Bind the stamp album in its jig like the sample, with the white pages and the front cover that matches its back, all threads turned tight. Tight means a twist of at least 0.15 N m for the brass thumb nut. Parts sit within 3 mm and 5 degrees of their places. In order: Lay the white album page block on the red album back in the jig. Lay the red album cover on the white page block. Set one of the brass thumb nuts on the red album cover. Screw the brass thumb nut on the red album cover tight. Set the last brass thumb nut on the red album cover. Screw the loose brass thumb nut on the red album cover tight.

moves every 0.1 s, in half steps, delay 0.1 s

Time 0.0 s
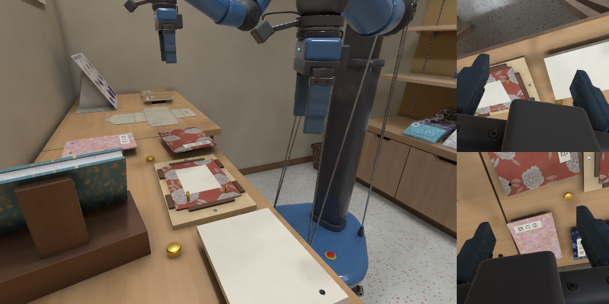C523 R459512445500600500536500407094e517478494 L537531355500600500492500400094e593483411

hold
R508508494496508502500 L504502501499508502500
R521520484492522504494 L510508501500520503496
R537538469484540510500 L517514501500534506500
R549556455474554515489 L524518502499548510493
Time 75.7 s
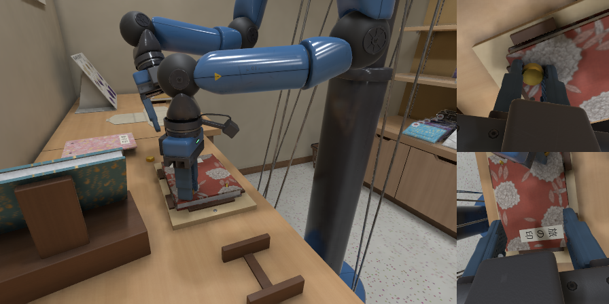C523 R473543388537586465410522462066e513494459 L483571360500600500516500599025e561498372

hold
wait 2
L500500500500528502500
L500500500500558500500
L500500500500570500500
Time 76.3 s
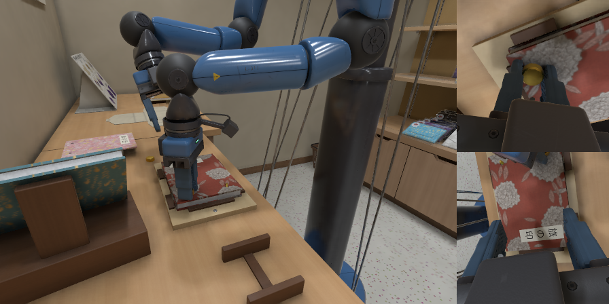C523 R473543388537586465410522462066e513494459 L483571360500600500522500598024e560498372

L500498500500570500500
L500498500500570500500
L500500500500482500500
hold
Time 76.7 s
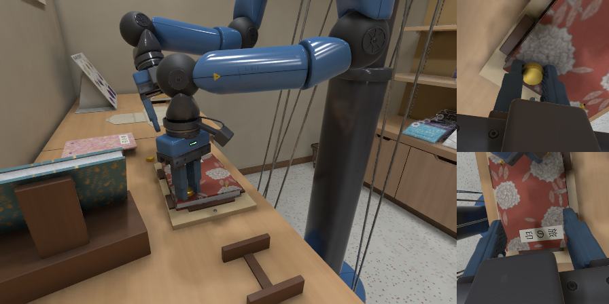C523 R473543388537586465410522462066e513494459 L482571360500600500568500574025e560498372

hold
hold
hold
L502498502500532500500
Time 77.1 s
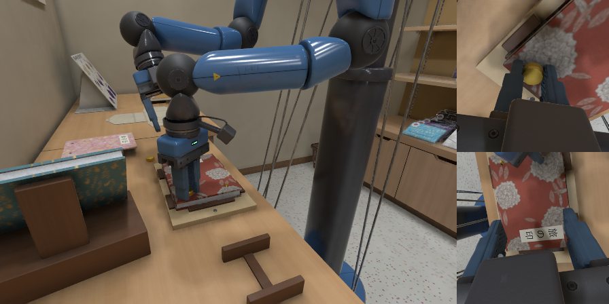C523 R473543388537586465410522462066e513494459 L483571360500600500551500586024e560498372

L502498502502562500500
L502498502502572500500
L502500500498476500500
hold
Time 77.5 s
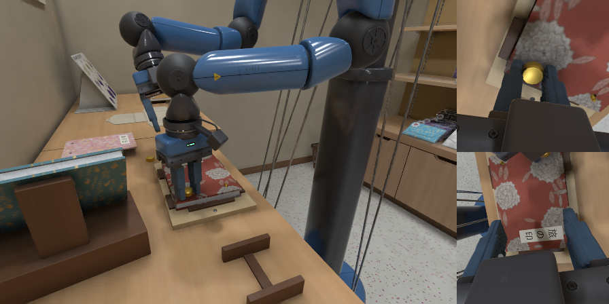C523 R473543388537586465410522462066e513494459 L482571359500600500576500565025e561498372

hold
hold
hold
L500498502502526500500
L500498502502550500500
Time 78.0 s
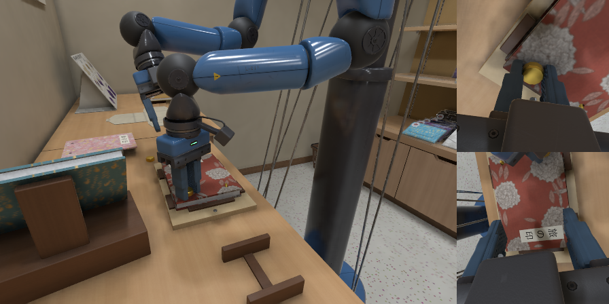C523 R473543388537586465410522462066e513494459 L483571360500600499561501580024e560498372

L500498502502560500500
L500498502502558500500
L502498502500536500500
hold
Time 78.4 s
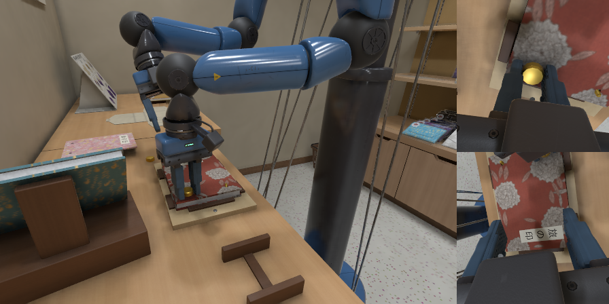C523 R473543388537586465410522462066e513494459 L482571360500600500587500550024e560498372

hold
L502498502500500500511
L502498502500494500500
L500498502500472500500
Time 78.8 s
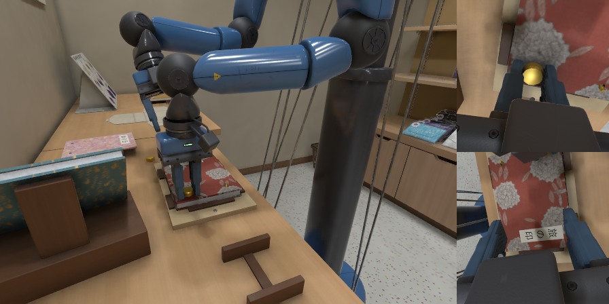C523 R473543388537586465410522462066e513494459 L482571360500600500589500545024e561498372

L500498500500448500500
L500500500500432500500
L500500500502424500500
L500500500502422500500
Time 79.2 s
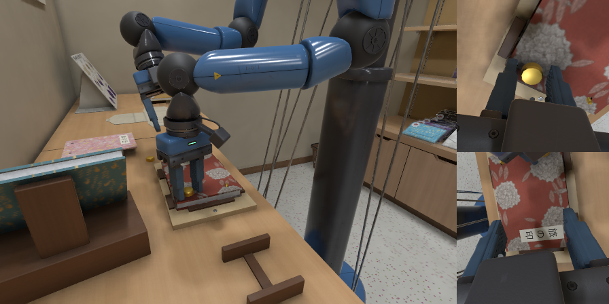C523 R473543388537586465410522462066e513494459 L483571360500600500569500573035e561498372

L500500500500424500475
L500500500500442500500
L500500500500464500500
L500498500500482500500
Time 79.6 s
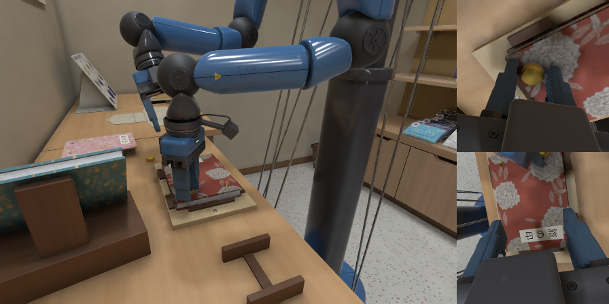C523 R473543388537586465410522462066e513494459 L483571360500600500522500598035e561498372

hold
hold
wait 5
L500496500
hold
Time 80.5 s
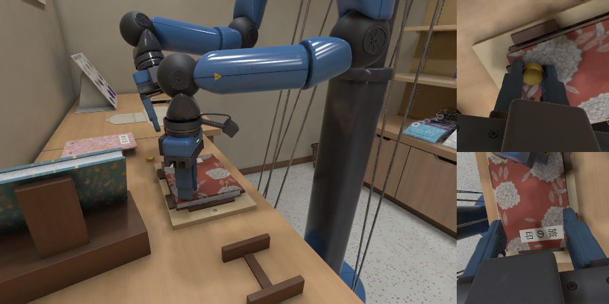C523 R473543388537586465410522462066e513494459 L482571360500600500514500599024e561498372

hold
L500498500
L500498500500504500500
L500498500500530500500
L500498500500556500500
L500498500500566500500
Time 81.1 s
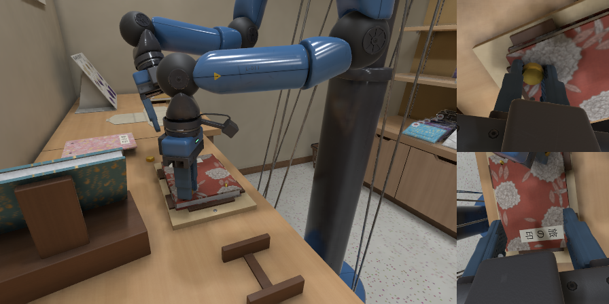C523 R473543388537586465410522462066e513494459 L482571360500600500523500597024e560498372

L500500500500488500500
L502500500500460500500
hold
hold
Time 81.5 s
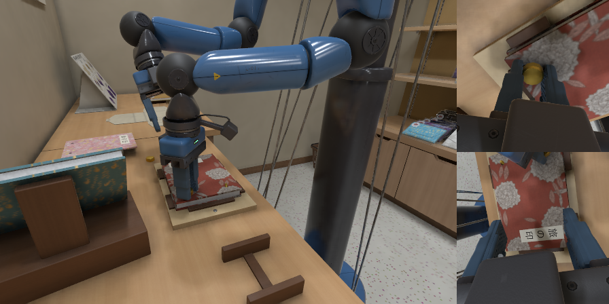C523 R473543388537586465410522462066e513494459 L482571360500600500531500595023e560498372

hold
L500500500500524500500
L502500500498550500500
L502500500498560500500
L502500500500556500500
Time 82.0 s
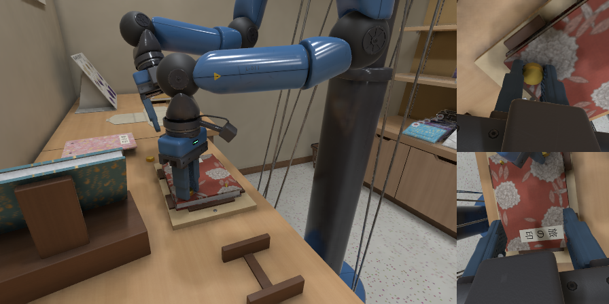C523 R473543388537586465410522462066e513494459 L482571360500600500547500588024e560498372

L500500500500536500500
L500500502500514500500
hold
hold
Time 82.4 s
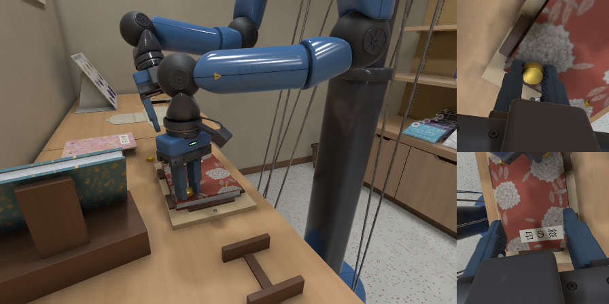C523 R473543388537586465410522462066e513494459 L483571360500600500569500573024e561498372

L502500502500500500515
hold
hold
hold
L500498500
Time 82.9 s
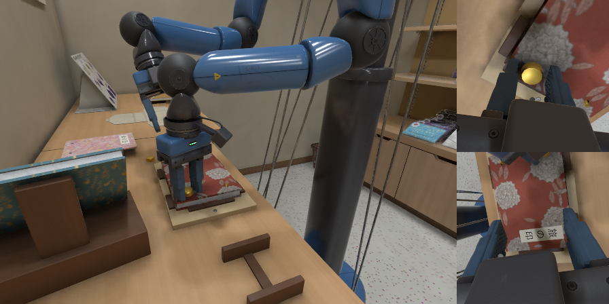C523 R473543388537586465410522462066e513494459 L483571360500600500569500573039e561498372

hold
hold
L500494500
L500484500
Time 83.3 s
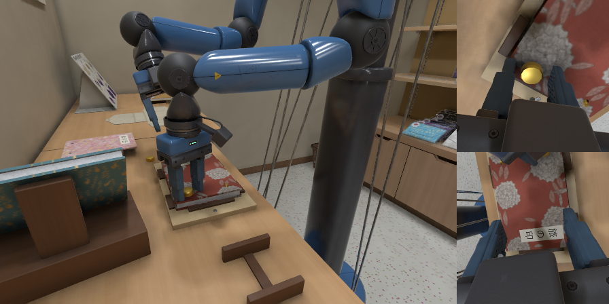C523 R473543388537586465410522462066e513494459 L483570360500600500569500573039e561498372

L500474500
L500468500
L500466500
L500474500
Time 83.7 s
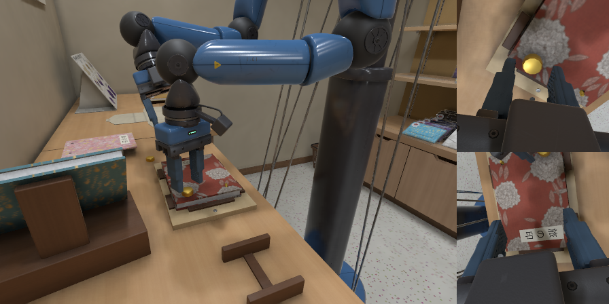C523 R473543388537586465410522462066e513494459 L483564360500600500569501573039e561498372

hold
hold
hold
hold
hold
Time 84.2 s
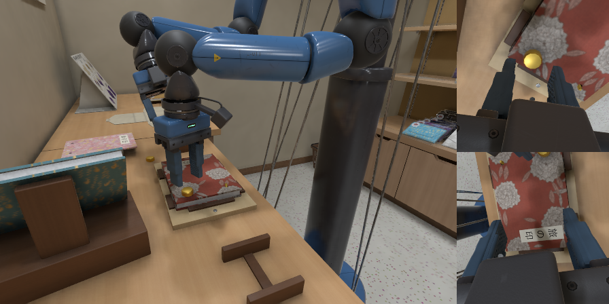C523 R473543388537586465410522462066e513494459 L483562360500600500569500573039e562498372

hold
L502500500
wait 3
L500518500
L500534500500500500497
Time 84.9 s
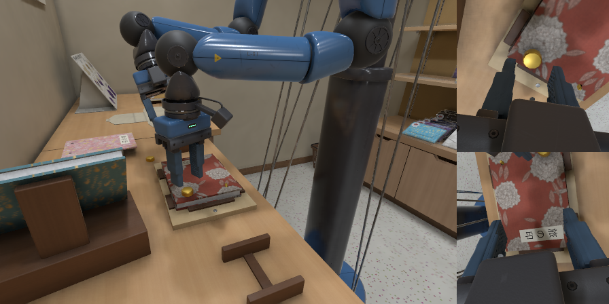C523 R473543388537586465410522462066e513494459 L483562360500600500569500573039e562498372

L500534500
L500528500
L500520500
L500510500500500500497
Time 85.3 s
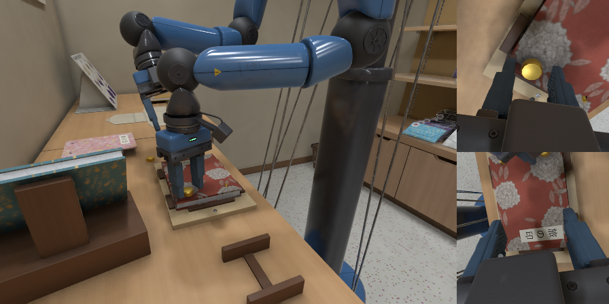C523 R473543388537586465410522462066e513494459 L483569360500600500569500573038e561498372

hold
hold
L500500500500500500475
hold
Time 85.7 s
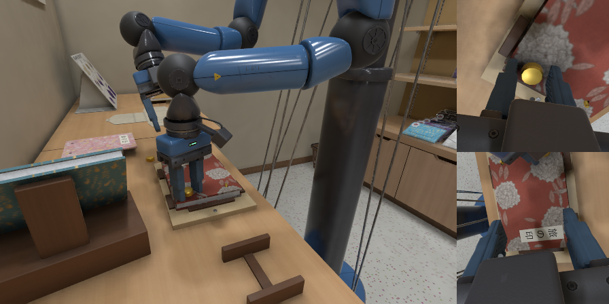C523 R473543388537586465410522462066e513494459 L483571360500600500569500573035e561498372

L502500502
hold
hold
hold
L502500502500508500500
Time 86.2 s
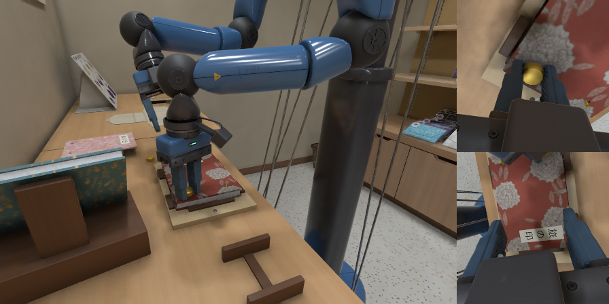C523 R473543388537586465410522462066e513494459 L483571360500600500569500573024e561498372

L502500502500516500500
L502500502502520500500
L502500502502520500500
L502500500500520500500
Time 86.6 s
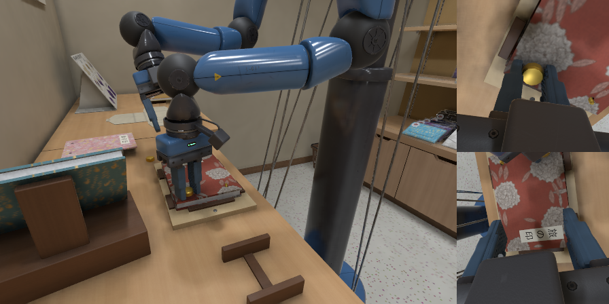C523 R473543388537586465410522462066e513494459 L482571360499600500576500565024e561498372

L502500502500518498500
L502500502500512498500
hold
hold
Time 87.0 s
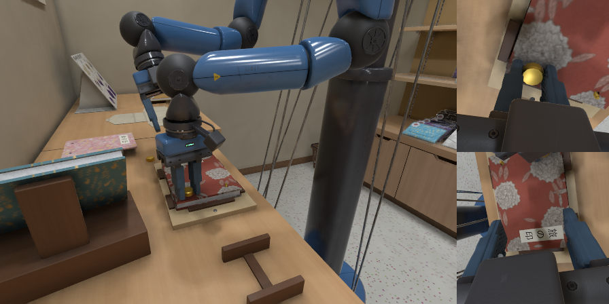C523 R473543388537586465410522462066e513494459 L482571360500600500582500557024e560498372

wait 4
L502500502500514500500
L502500502500528500500
L502500500500532500500
L502500500500534500500
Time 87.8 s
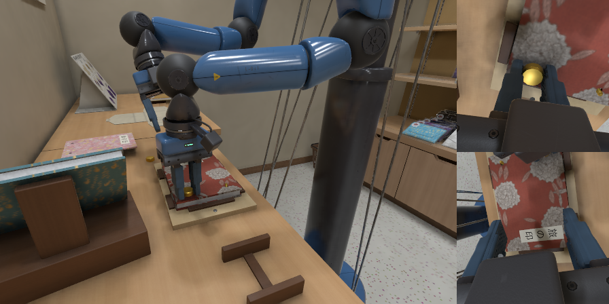C523 R473543388537586465410522462066e513494459 L482571360500600500588500548024e560498372

L502500502500534500500
L502500502502530500500
L502500500500494500500
hold
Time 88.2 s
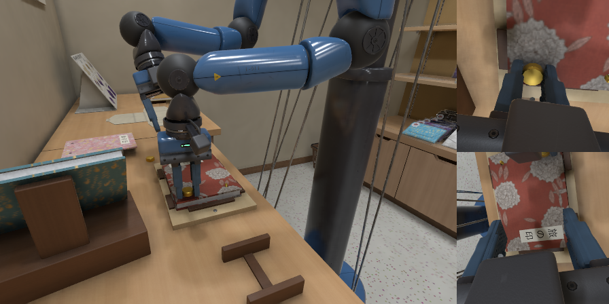C523 R473543388537586465410522462066e513494459 L482571360499600500596501527024e561498372

hold
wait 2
L500500500500498500516
hold
hold
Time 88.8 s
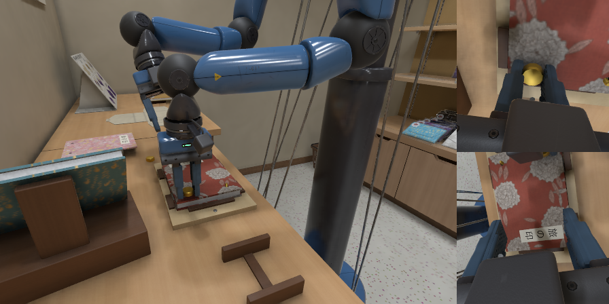C523 R473543388537586465410522462066e513494459 L482571360499600499594501534023e561498372

hold
hold
hold
L500498500
L500494500
